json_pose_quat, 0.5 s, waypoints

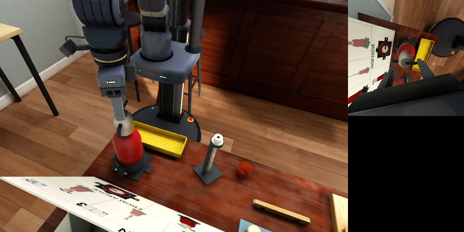R 599 158 257, 1 1 -100, -86 -51 -1, 61. Camera 893 398 590, -67 -23 -71, -36 93 4
{"arm": {"position": [0.599, 0.158, 0.257], "rotation": [0.006, -0.869, 0.494, -0.004], "gripper": 0.061}}

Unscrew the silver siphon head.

{"arm": {"position": [0.599, 0.158, 0.256], "rotation": [0.006, -0.491, 0.871, -0.001]}}
